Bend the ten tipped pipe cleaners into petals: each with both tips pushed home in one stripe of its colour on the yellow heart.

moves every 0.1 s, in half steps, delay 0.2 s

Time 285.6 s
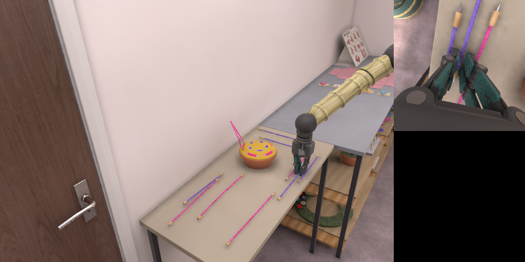C528 R601707527499600499424500565008e703597562

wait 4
R500500500500500500500
hold
hold
R499500499
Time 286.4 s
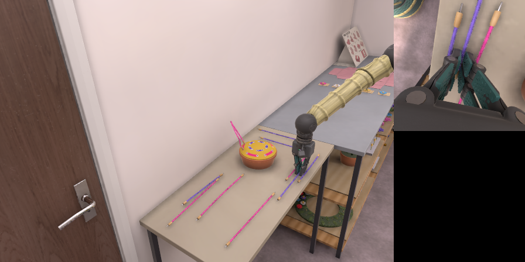C528 R601707527500600499424500565007e703597562

hold
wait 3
R501500499500500500503
hold
R500500500500500500495
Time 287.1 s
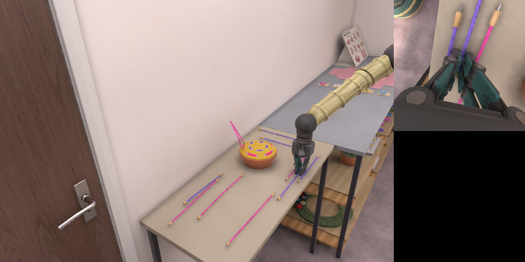C528 R601707527499600499424500565009e703597562

R500500500500500500490
hold
hold
hold
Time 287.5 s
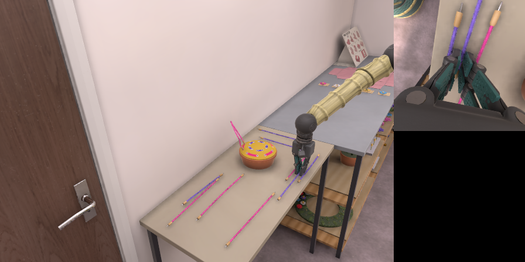C528 R601707527500600499424500565007e703597562

hold
R499500499500500500510
R499500499500500500506
hold
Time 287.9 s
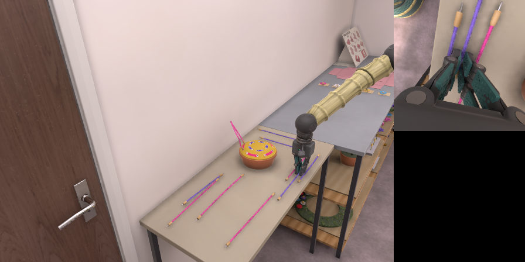C528 R601707527500600499424500565011e703597562

hold
R500502500
R500508500
R499514499499500501500
hold
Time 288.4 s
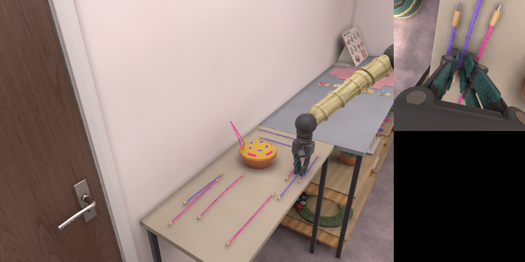C528 R601707527500600499424500565013e703597562

R500514500499500501493
R500514500499500501493
R500514500499500501494
hold
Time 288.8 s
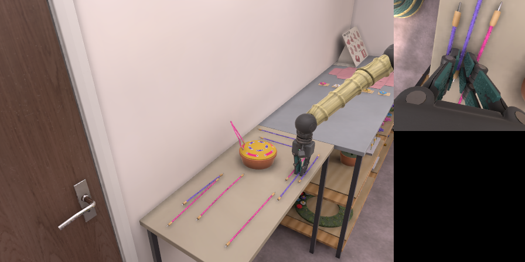C528 R601707527500600499424500565008e702597562

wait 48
R499500501500500500500
hold
R499502499
hold
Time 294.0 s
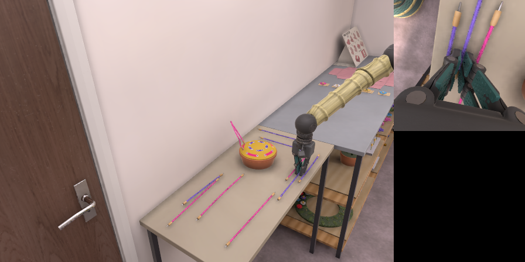C528 R601707527500600500424500566007e702597562

hold
hold
hold
R500500500
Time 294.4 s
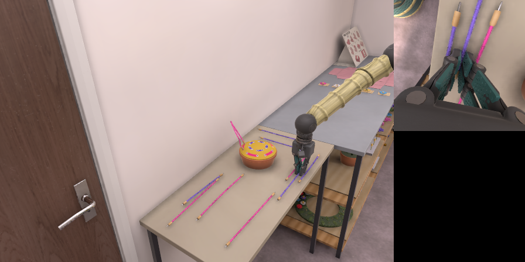C528 R601707527500600499424500565007e702597562

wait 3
R499500499500500500503
hold
R499500499500500500495
R500500500500500500495
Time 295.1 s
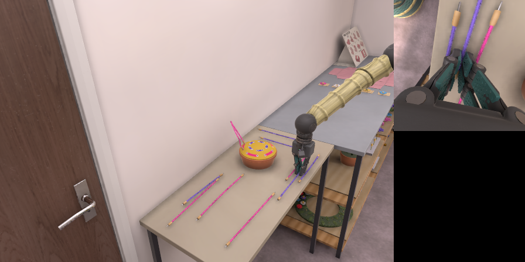C528 R600707527500600499424500565010e702597562

R500500500500500500490
hold
hold
hold
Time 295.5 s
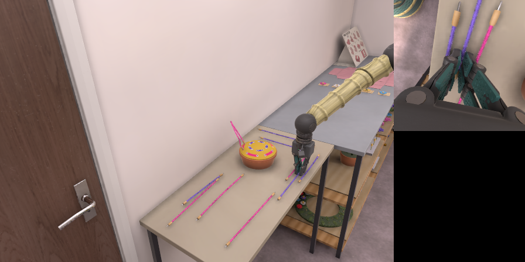C528 R601707527500600499424500565007e702597562

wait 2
R500500497499500501512
R500496497499500501518
R500480500499500501500
R500464500499500501517
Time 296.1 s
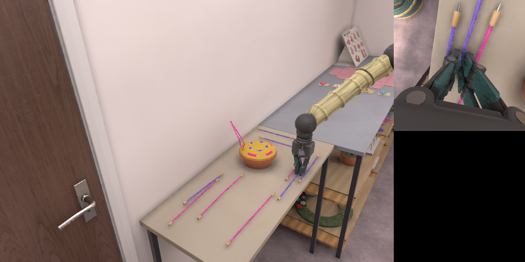C528 R601707527499600499424500565021e703597563

R500458500
R500462500
R500470500
R500478500
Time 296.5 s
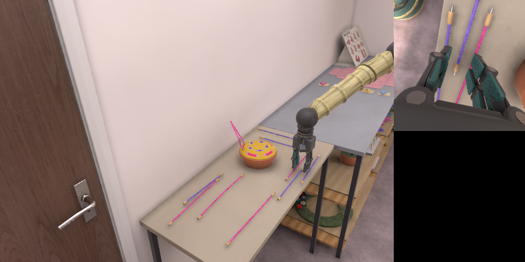C528 R601699527498600498424500565038e706593563

hold
R499498499500500500503
R499500499
hold
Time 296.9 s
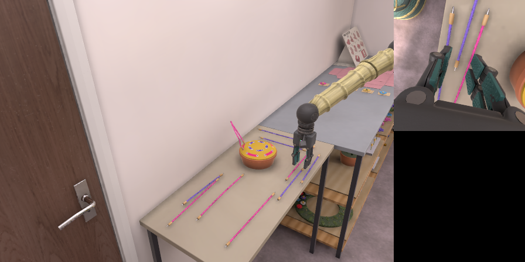C528 R601696527498600498424500565041e706591563

hold
hold
R500514500501500499489
R501530501501500499478e493518499
R500540500500502500500
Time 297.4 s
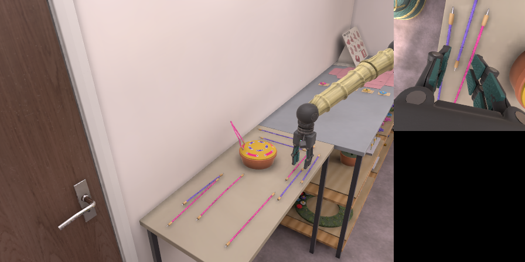C528 R601698527499600499424500565027e706592563

R500542500
R500538500
R500532500
R500520500
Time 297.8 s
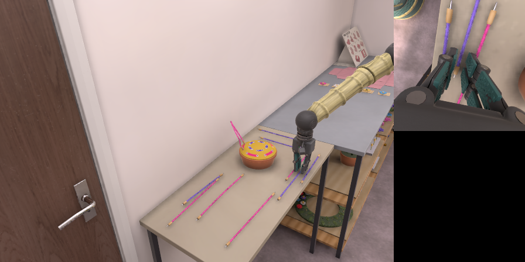C528 R601706528499600498425500566019e704596563

R500518500
hold
R500518500499500501491
R500518500499500501491
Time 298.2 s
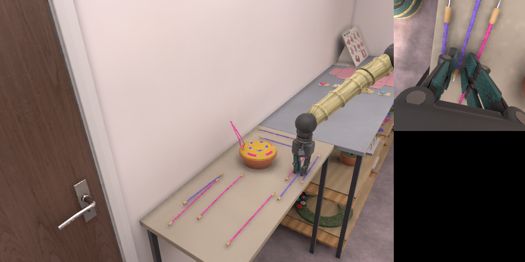C528 R601707528500600499425500566019e702596563

R500518500499500501491
R500516500497500503495
R501516501497500503495
hold
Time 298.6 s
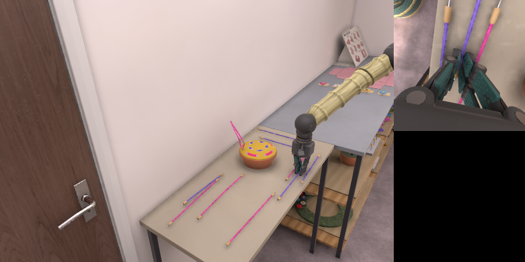C528 R601707527500600499425500566008e702596563

R500516500
hold
hold
hold
R503496503501504504500
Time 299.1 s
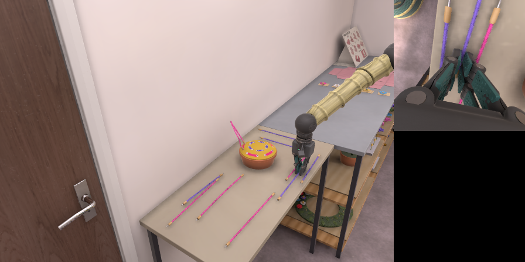C528 R601707527500600500425500566007e702596563

R504474507504510510500
R504446510510520518500e552486501
R506432511516528527500e568488499
R504436513517530534500
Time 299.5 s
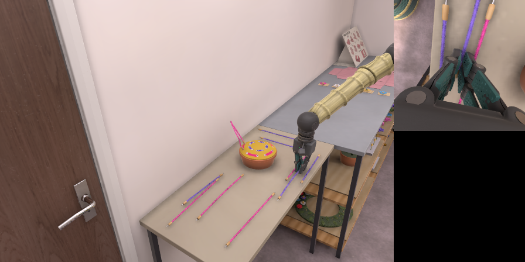C528 R601702529493600504431492572007e708594563

R499446518516528541500
R493452527513522549500
R488456533506516557500
R483462540499510561500
